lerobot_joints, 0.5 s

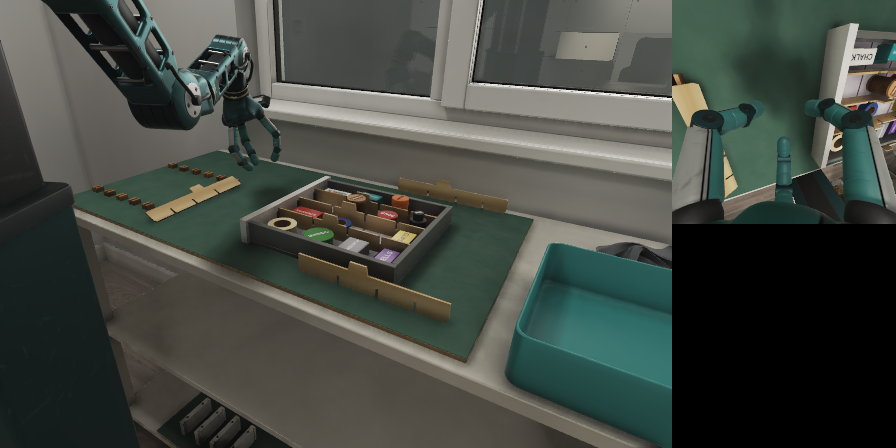R joints 3 33 75 8 -81 139, 595 -57 109, -7 -31 -95, -81 -54 24, 54, tips 0 -35 153, 31 18 153, -30 18 152. Torso joints 687. Base. Camera -342 -352 407, 89 10 -43, 12 -99 1
{"j1.pos": 2.8, "j2.pos": 33.2, "j3.pos": 75.3, "j4.pos": 7.6, "j5.pos": -81.0, "j6.pos": 138.5, "grip.pos": 37, "thumb_x.pos": 0.0, "thumb_y.pos": -35.2, "thumb_z.pos": 152.5, "index_x.pos": 31.0, "index_y.pos": 17.9, "index_z.pos": 153.0, "middle_x.pos": -30.4, "middle_y.pos": 17.6, "middle_z.pos": 152.4, "t1.pos": 686.7, "forward.pos": 0.0, "left.pos": 0.0, "turn_left.pos": 0.0}

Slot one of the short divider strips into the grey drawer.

{"j1.pos": -14.8, "j2.pos": 40.9, "j3.pos": 60.7, "j4.pos": 1.6, "j5.pos": -86.0, "j6.pos": 132.0, "grip.pos": 37, "thumb_x.pos": 0.0, "thumb_y.pos": -35.4, "thumb_z.pos": 152.6, "index_x.pos": 31.3, "index_y.pos": 18.1, "index_z.pos": 152.9, "middle_x.pos": -30.2, "middle_y.pos": 18.0, "middle_z.pos": 152.3, "t1.pos": 686.7, "forward.pos": 0.0, "left.pos": 0.0, "turn_left.pos": 0.0}
